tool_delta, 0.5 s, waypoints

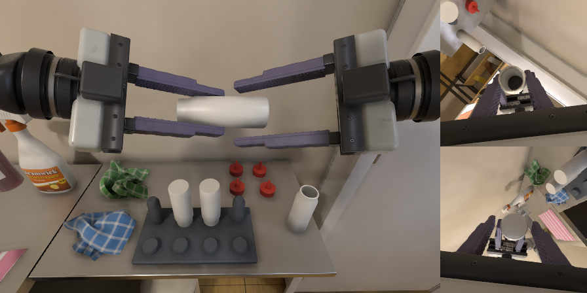R 36 141 266, -88 33 33, -1 70 -71, 73. L -9 141 267, 88 33 33, 1 -71 71, 45. Base. Head 0 37. Camera 1377, 0 60 80, 100 0 0

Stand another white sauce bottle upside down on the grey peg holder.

R500500501500500499490 L500500499501501501495 B499500500
